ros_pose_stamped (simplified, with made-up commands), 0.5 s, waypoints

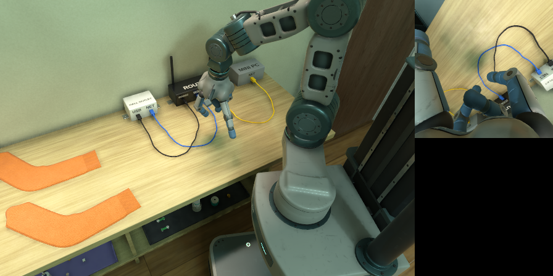R 233 -362 897, 5 -14 -99, 35 -92 15, 84, tips 0 -126 135, 22 0 157, 0 -23 98, -22 0 158. Base. Camera 371 372 1551, -12 -68 -73, -99 14 2
pose: {position: {x: 0.2331, y: -0.3624, z: 0.8967}, orientation: {x: 0.981, y: 0.179, z: 0.012, w: 0.075}}
gripper: {position: 0.0838}
thumb: {thumb_x: 0.0000, thumb_y: -0.1263, thumb_z: 0.1355}
index: {index_x: 0.0221, index_y: 0.0000, index_z: 0.1573}
middle: {middle_x: 0.0000, middle_y: -0.0235, middle_z: 0.0984}
ring: {ring_x: -0.0221, ring_y: 0.0000, ring_z: 0.1576}
base: {forward: 0.0000, left: 0.0000, turn_left: 0.000}

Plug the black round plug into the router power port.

finished: true
